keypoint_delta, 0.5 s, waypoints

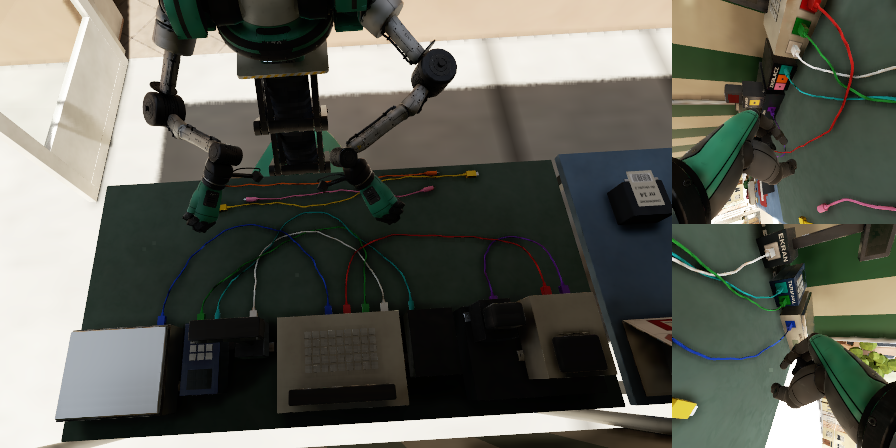R -393 979 407, -65 76 -3, 5 1 -100, 14, tips 16 26 124, 15 67 125, 6 43 74, -10 40 66, -21 39 60. L 140 981 434, 62 77 17, -27 0 96, 14, tips 15 -26 124, 15 -68 125, 7 -44 74, -10 -40 66, -21 -40 59. Base. Camera 1099, -2 93 37, 100 2 0

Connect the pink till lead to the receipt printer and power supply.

R500500500500500505500500496t500500500i500501501m500500500r500500500l500500499 L500500500500500500500500500t501500500i500499500m500500500r500500500l500500499 B426580500
